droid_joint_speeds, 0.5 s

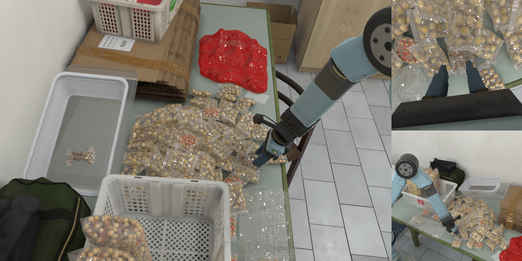R joints -4 31 -18 130 -102 -23 -116, 696 -58 53, 29 18 -94, 52 -85 0, 37. Camera 306 596 936, 50 -47 -73, -64 -77 5

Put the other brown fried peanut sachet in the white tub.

[0.08, 0.06, 0.01, -0.04, -0.03, -0.06, -0.15, 0.37]
